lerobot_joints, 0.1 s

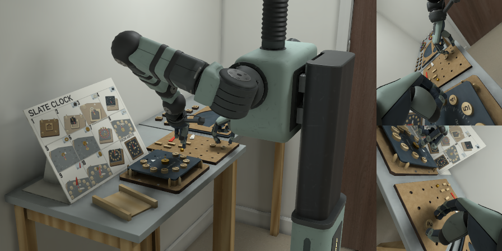R joints 141 120 24 141 55 36 -92, 317 -287 45, -1 0 -100, 96 27 -1, 30, tips 13 18 104, 20 61 105, 5 61 105, -9 34 55. L joints 110 7 52 116 18 17 -60, 372 -84 85, 1 0 -100, -34 94 -1, 0, tips 18 -37 67, 15 -39 104, 5 -36 62, -8 -34 55. Torso joints 769. Base. Camera -424 1337 741, 45 -83 -34, -88 -48 0
{"right_j1.pos": 141.1, "right_j2.pos": 120.0, "right_j3.pos": 23.6, "right_j4.pos": 141.3, "right_j5.pos": 54.6, "right_j6.pos": 35.7, "right_j7.pos": -91.9, "right_grip.pos": 37, "right_thumb_x.pos": 13.1, "right_thumb_y.pos": 18.1, "right_thumb_z.pos": 104.1, "right_index_x.pos": 20.2, "right_index_y.pos": 60.7, "right_index_z.pos": 104.9, "right_middle_x.pos": 5.5, "right_middle_y.pos": 60.7, "right_middle_z.pos": 104.8, "right_ring_x.pos": -8.8, "right_ring_y.pos": 33.8, "right_ring_z.pos": 55.1, "left_j1.pos": 109.6, "left_j2.pos": 6.8, "left_j3.pos": 51.8, "left_j4.pos": 115.6, "left_j5.pos": 18.3, "left_j6.pos": 17.0, "left_j7.pos": -60.4, "left_grip.pos": 0, "left_thumb_x.pos": 18.0, "left_thumb_y.pos": -37.2, "left_thumb_z.pos": 67.3, "left_index_x.pos": 14.6, "left_index_y.pos": -39.2, "left_index_z.pos": 104.3, "left_middle_x.pos": 4.7, "left_middle_y.pos": -36.2, "left_middle_z.pos": 62.4, "left_ring_x.pos": -8.1, "left_ring_y.pos": -33.9, "left_ring_z.pos": 55.2, "t1.pos": 769.2, "forward.pos": 0.0, "left.pos": 0.0, "turn_left.pos": 0.0}

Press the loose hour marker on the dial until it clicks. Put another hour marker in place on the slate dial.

{"right_j1.pos": 141.3, "right_j2.pos": 119.9, "right_j3.pos": 23.5, "right_j4.pos": 141.3, "right_j5.pos": 54.6, "right_j6.pos": 35.6, "right_j7.pos": -91.8, "right_grip.pos": 38, "right_thumb_x.pos": 12.9, "right_thumb_y.pos": 17.4, "right_thumb_z.pos": 104.1, "right_index_x.pos": 20.2, "right_index_y.pos": 60.6, "right_index_z.pos": 105.0, "right_middle_x.pos": 5.4, "right_middle_y.pos": 60.0, "right_middle_z.pos": 104.7, "right_ring_x.pos": -8.8, "right_ring_y.pos": 33.8, "right_ring_z.pos": 55.2, "left_j1.pos": 109.6, "left_j2.pos": 6.9, "left_j3.pos": 51.8, "left_j4.pos": 115.8, "left_j5.pos": 18.3, "left_j6.pos": 17.0, "left_j7.pos": -60.5, "left_grip.pos": 0, "left_thumb_x.pos": 18.0, "left_thumb_y.pos": -37.3, "left_thumb_z.pos": 67.3, "left_index_x.pos": 14.1, "left_index_y.pos": -40.1, "left_index_z.pos": 105.0, "left_middle_x.pos": 4.7, "left_middle_y.pos": -36.2, "left_middle_z.pos": 62.4, "left_ring_x.pos": -8.2, "left_ring_y.pos": -33.5, "left_ring_z.pos": 55.6, "t1.pos": 769.2, "forward.pos": -0.1, "left.pos": 0.1, "turn_left.pos": 0.0}
